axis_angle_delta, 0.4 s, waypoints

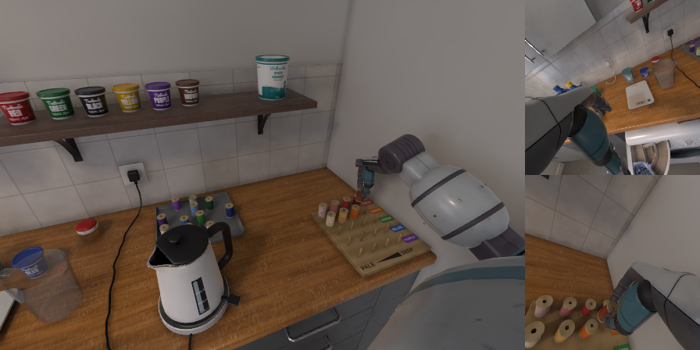R 446 -789 134, 8 -7 -99, 69 -71 10, 12, tips 22 35 154, 24 79 155, 9 56 78. L 447 455 326, 0 0 -100, -100 0 0, 119, tips 21 14 152, 30 -130 154, 6 -130 154. Base. Head -39 32. Camera 118 -57 632, 66 -54 -52, -64 -77 0

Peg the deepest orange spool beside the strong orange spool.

right position: -2.2 -2.5 -2.0; rotation: -0.20 0.25 -0.95 2.1; gripper: 0.0; thumb: 0.1 1.2 -0.3; index: 0.2 -1.3 -0.3; middle: 0.0 0.0 0.0
left position: 0.0 0.0 0.0; rotation: 0.82 0.58 0.02 0.1
base: 0.0 0.0 0.0
